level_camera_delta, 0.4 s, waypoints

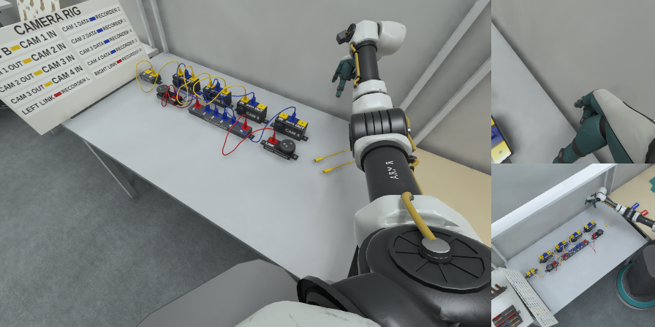R 340 442 692, -17 98 -7, 14 9 99, 68, tips 15 -12 123, 15 99 126, 6 44 74, -10 40 66, -21 39 60. Base. Head -29 50. Camera 1402, 2 80 60, 100 -3 0

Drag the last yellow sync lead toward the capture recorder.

R560550450499532491475t500517499i500482487m500500499r500500500l500500500 B500500500
